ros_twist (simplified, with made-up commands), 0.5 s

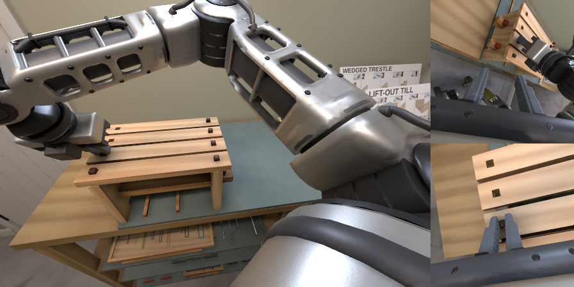R 479 -39 215, 43 -27 -86, -55 -84 -1, 11. L 436 162 327, 13 -68 -72, -33 -72 62, 44. Base. Camera 103 -56 460, 57 -51 -64, -66 -75 0

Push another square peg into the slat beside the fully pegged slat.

right_twist: {linear: {x: 0.000, y: -0.001, z: 0.003}, angular: {x: 0.01, y: 0.00, z: 0.00}}
right_gripper: {position: 0.023}
left_twist: {linear: {x: 0.000, y: 0.000, z: 0.000}, angular: {x: 0.00, y: 0.00, z: 0.00}}
left_gripper: {position: 0.044}
cmd_vel: {linear: {x: 0.000, y: 0.000}, angular: {z: 0.000}}
